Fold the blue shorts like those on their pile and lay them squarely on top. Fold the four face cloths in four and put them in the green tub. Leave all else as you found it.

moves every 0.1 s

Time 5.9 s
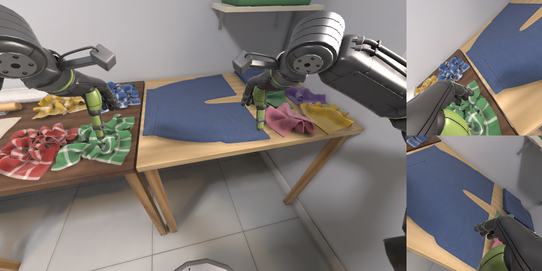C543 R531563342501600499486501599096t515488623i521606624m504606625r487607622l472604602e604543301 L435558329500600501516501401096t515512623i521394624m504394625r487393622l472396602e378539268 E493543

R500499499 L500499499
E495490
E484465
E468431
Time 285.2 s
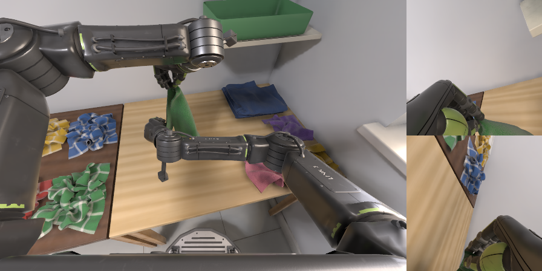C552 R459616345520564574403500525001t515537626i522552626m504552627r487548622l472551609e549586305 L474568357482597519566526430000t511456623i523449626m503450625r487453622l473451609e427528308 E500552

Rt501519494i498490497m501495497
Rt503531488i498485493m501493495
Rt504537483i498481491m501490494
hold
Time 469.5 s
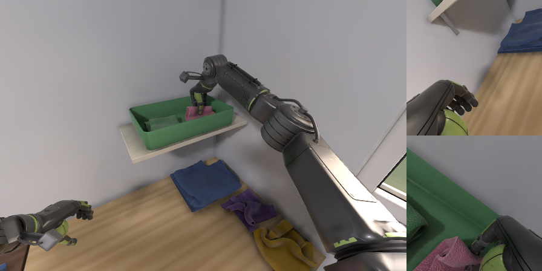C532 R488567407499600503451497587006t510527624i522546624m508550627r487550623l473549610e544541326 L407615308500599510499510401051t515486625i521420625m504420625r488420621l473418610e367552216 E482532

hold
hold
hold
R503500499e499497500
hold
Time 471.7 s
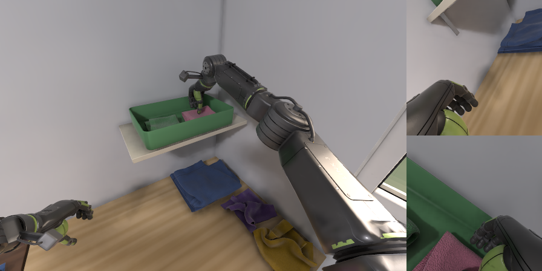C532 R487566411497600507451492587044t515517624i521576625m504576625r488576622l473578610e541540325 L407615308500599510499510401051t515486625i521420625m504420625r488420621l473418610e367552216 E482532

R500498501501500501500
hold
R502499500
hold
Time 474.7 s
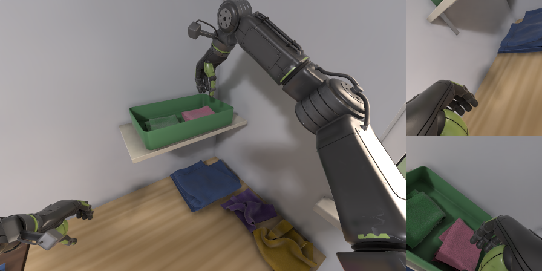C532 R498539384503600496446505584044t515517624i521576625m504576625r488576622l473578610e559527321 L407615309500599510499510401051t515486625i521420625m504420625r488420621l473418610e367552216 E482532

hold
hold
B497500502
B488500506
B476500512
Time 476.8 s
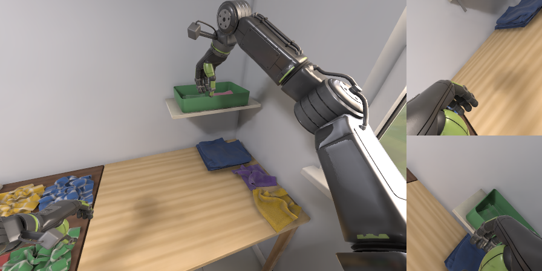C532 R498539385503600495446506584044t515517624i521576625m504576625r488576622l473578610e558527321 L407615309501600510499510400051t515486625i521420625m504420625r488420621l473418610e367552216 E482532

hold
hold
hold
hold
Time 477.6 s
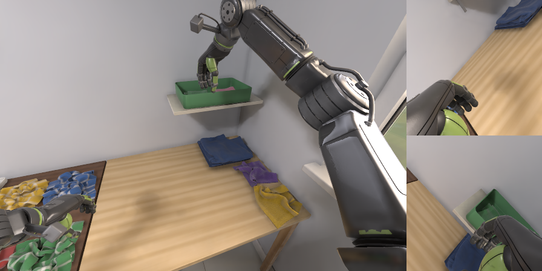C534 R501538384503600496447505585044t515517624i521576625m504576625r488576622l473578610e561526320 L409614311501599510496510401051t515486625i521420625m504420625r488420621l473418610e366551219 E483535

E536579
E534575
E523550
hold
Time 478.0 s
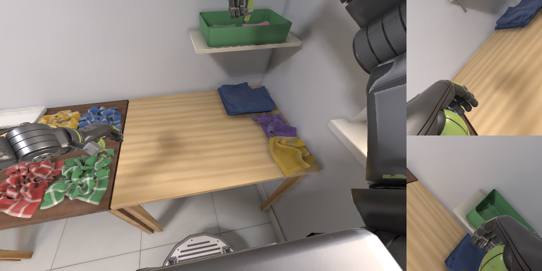C552 R523531387502600495459505591044t515517624i521576625m504576625r488576622l473578610e573520315 L421607327502599510483510402051t515486625i521420625m504420625r488420621l473418610e367544242 E491552

hold
hold
hold
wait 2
B500501500
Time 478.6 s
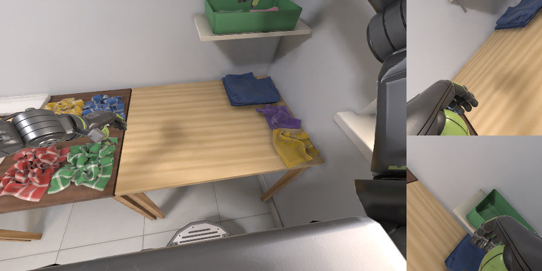C554 R525530387502600495461505592044t515517624i521576625m504576625r488576622l473578610e574519315 L423607328502599510481510402051t515486625i521420625m504420625r488420621l473418610e367544244 E492554

B500509500
B500521500
B499531499
B499533499
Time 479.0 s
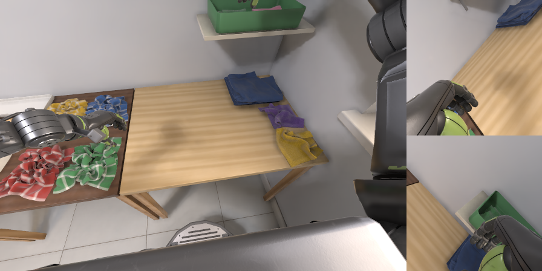C554 R525531387502600495461505592044t515517624i521576625m504576625r488576622l473578610e572519314 L422606328502600510481510402051t515486625i521420625m504420625r488420621l473418610e364544244 E492554

B500527500
hold
hold
hold
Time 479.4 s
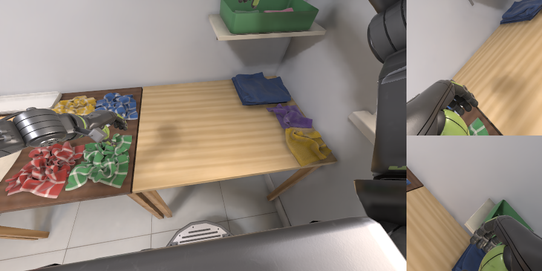C553 R527530387503600495461505592044t515517624i521576625m504576625r488576622l473578610e578519315 L425607329503599510481510402051t515486625i521420625m504420625r488420621l473418610e370544246 E492554

hold
hold
hold
hold
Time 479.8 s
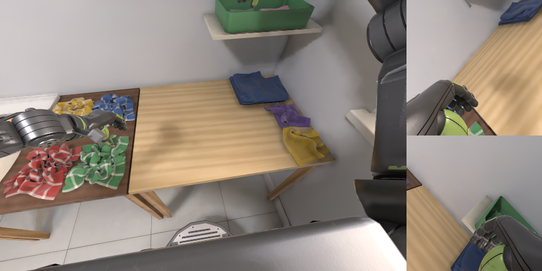C554 R525530387502600495461505592044t515517624i521576625m504576625r488576622l473578610e573519315 L423606328502599510481510402051t515486625i521420625m504420625r488420621l473418610e366544244 E492554

hold
hold
hold
R508507495500501500500t500494500i500506500m500506500r500506500l500506500
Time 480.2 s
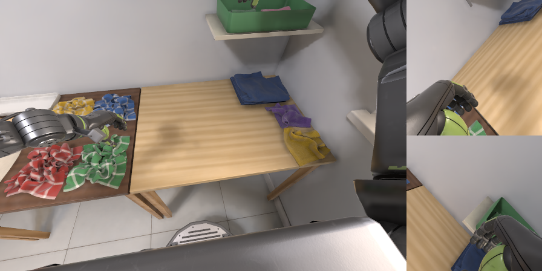C554 R526530387502600495461505592044t515517624i521576625m504576625r488576622l473578610e574519315 L423607328502599510481510402051t515486625i521420625m504420625r488420621l473418610e367544245 E492554

R510515491500502499500t500482500i500518500m500517500r500518500l500517497
R516524487500503499500m500517500r500515500
R521530485500505499500r500512499
R524533483499505498500
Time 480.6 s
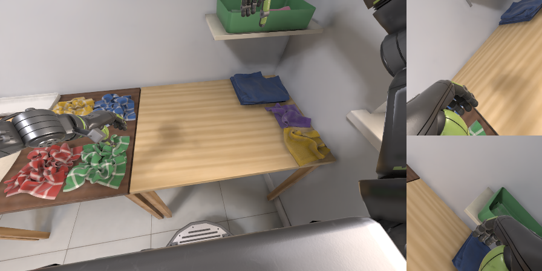C554 R532540382504600496466505594077t515501625i521593625m504593625r488592622l473595607e586526313 L423607328502599510481510402051t515486625i521420625m504420625r488420621l473418610e367544244 E492554

R523533482499505498500
R523533482499505499500
R523533482499505499500e528516484 L500499499
R523533482500505498500e526515483
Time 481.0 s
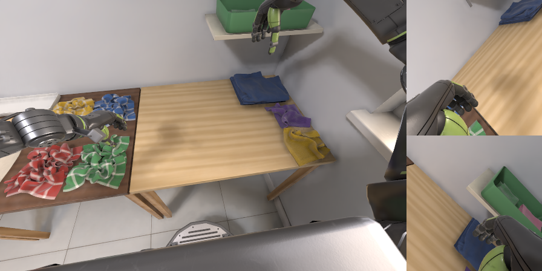C554 R542556375506600494473507596080t515499624i521594625m504594625r488595621l473595607e599534307 L423607328502599510481510402051t515486625i521420625m504420625r488420621l473418610e367544244 E492554

R523532482500504498500e524514482
R523533482499504498500
R523532481499505498500
R522532481499505498500
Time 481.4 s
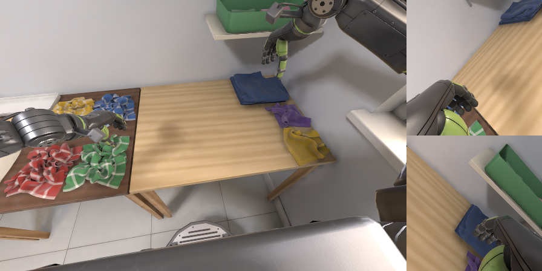C554 R552570368509599494480508598080t515499624i521594625m504594625r488595621l473595607e610540298 L423606328502599510481510402051t515486625i521420625m504420625r488420621l473418610e367544245 E492554

R523531481499505499500
R523531481499504499500
R523531480499503498500
R523531480499503498500
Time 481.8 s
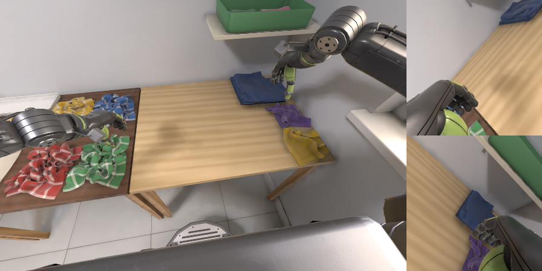C554 R562584360510599492486509599080t515499624i521594625m504594625r488595621l473595607e618546288 L423606328502599510481510402051t515486625i521420625m504420625r488420621l473418610e366544245 E492554

R523531480499503498500
R523531479499503498500
R523530479498503498500
R523530479498503498500
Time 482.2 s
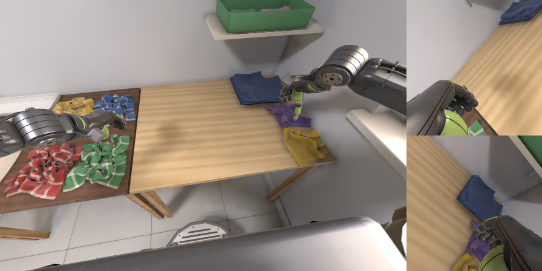C554 R573598351513599490491511599080t515499624i521594625m504594625r488595621l473595607e624549278 L423606329502599510481510402051t515486625i521420625m504420625r488420621l473418610e366544245 E492554

R523530479499503498500
R523530479499503498500
R522529479499503498500
R522530478498503498500
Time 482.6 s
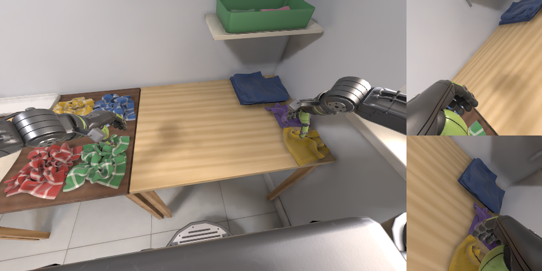C554 R583612343515598487496513599080t515499624i521594625m504594625r488595621l473595607e628550267 L423606329502599510481510402051t515486625i521420625m504420625r488420621l473418610e366544245 E492554

R523529478499503498500
R523529477499503498500
R523529477499503498500
R523529477499503498500
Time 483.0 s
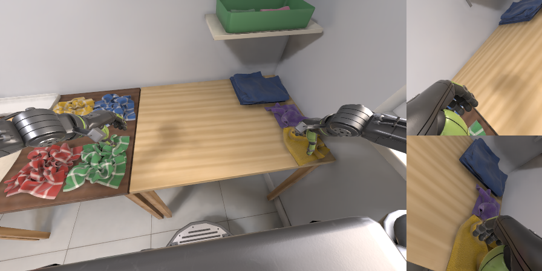C553 R594625333518597485501515599080t515499624i521594625m504594625r488595621l473595607e630548259 L423606329502599510481510402051t515486625i521420625m504420625r488420621l473418610e366544245 E492554

R523528478499503498500
R519522481499502498500
R512515486499501499500
R506507492
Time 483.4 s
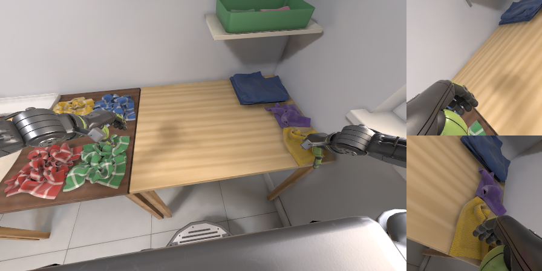C553 R602635326519597483505517598080t515499624i521594625m504594625r488595621l473595607e631547255 L423606329502599510481510402051t515486625i521420625m504420625r488420621l473418610e366544245 E492554

R502502497
R500499499500501499500
hold
R499499500500500500500
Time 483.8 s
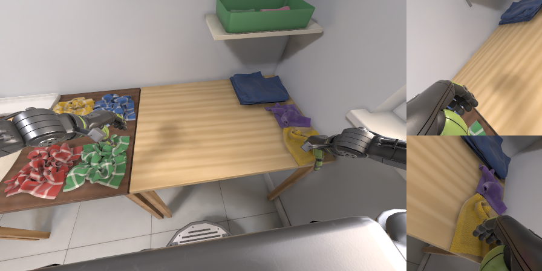C553 R603636325520596482506517598080t515499624i521594625m504594625r488595621l473595607e631547254 L423606329502599510481510402051t515486625i521420625m504420625r488420621l473418610e366544245 E492554

hold
R500499499
R501502498
R503506497
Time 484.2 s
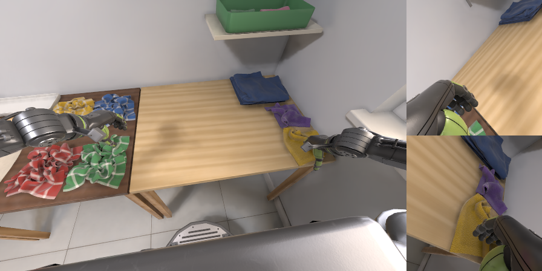C553 R603637325520596482505517598080t515499624i521594625m504594625r488595621l473595607e631547255 L423606329502599510481510402051t515486625i521420625m504420625r488420621l473418610e366544245 E492554

R504510496
R505513496500500501500
R505515496
R505516497
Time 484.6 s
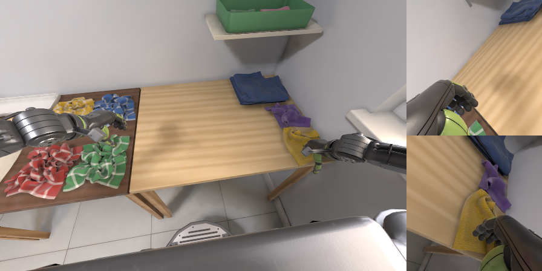C553 R605642324519597482505517598080t515499624i521594625m504594625r488595621l473595607e630548256 L423606329502599510481510402051t515486625i521420625m504420625r488420621l473418610e366544245 E492554

R503516497
R502516498500500501500
R501515498
R501515498
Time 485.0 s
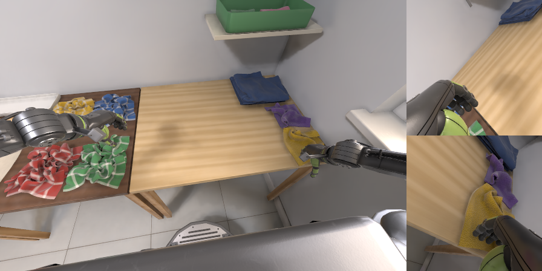C553 R606650323518597482505518598080t515499624i521594625m504594625r488595621l473595607e630550259 L423606329502599510481510402051t515486625i521420625m504420625r488420621l473418610e366544245 E492554

R500512499
R500509499
R499504499
hold
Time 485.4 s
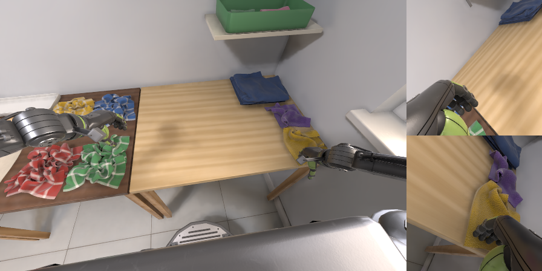C553 R606654324518597482505517598079t515499624i520593625m504594625r488595621l473595607e630551261 L423606329502599510481510402051t515486625i521420625m504420625r488420621l473418610e366544245 E492554

Ri501501500
hold
R499500499i502501501 Lt500506500i500494500m500494500r500494500l500494500
R494500499 Lt500515500i500485500m500485500r500485500l500489498
R488500500i502502500 L500498499
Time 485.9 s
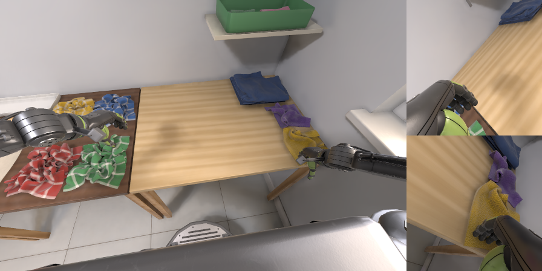C553 R605654324518597483505517598080t515499624i520594626m504594625r488595621l473595607e629552261 L423606329502599510481510402062t515491625i521414626m504415625r488414622l473412609e366544245 E492554

R480501502500501501500 L499498498
R475501503500502501500 L499498498l500498499
R472501503499502501500 L499497498l500499500
R472500502e495506518 L499497498
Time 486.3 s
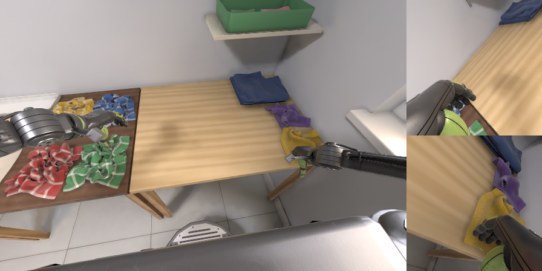C553 R596654325517597483508516598080t515499624i521595625m504594625r488595621l473595607e628555266 L422606328502599510481510402080t515501625i521406625m504406625r488405621l473407607e366544245 E492554

R472500502499501501500 L499497497
R472501503499501501500i502499501 L499497497l500498499
R472501502499501501500 L499497497
R472500501499501501500 L499497497
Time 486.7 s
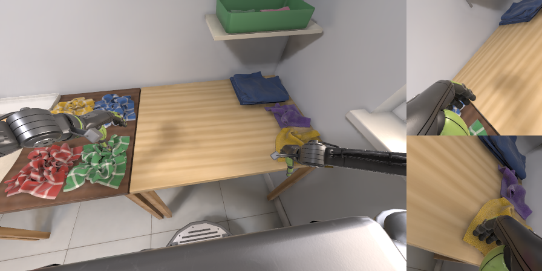C553 R584654326515597483509516598080t515499624i521595626m504594625r488595621l473595607e625558273 L422605327502599510481510402081t515501625i521406625m504406625r488405621l473405607e366544243 E492554

R472501500499501501500i502499500 L498497497
R472501501499501501500 L498497497
R472501501499501501500 L498496496l500501501
R472501500499501501500 L498496496
